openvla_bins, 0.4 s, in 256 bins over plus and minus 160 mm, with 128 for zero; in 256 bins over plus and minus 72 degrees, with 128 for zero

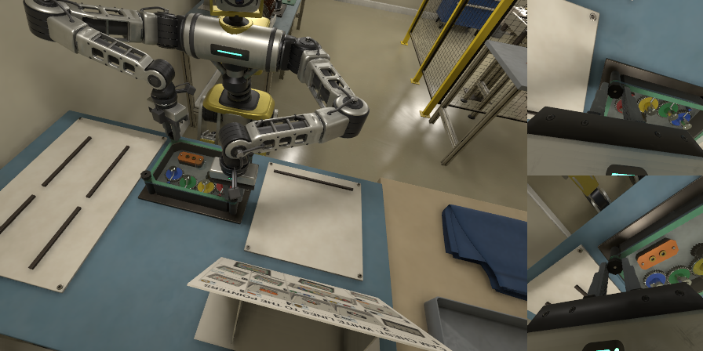R -293 -134 851, -11 62 78, 84 48 -27, 25. L -82 55 725, -10 62 78, -98 -19 2, 25. Base. Camera 692, 11 -62 -77

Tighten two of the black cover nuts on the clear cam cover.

129 128 128 123 156 163 40 128 128 128 123 155 163 40 128 128 128
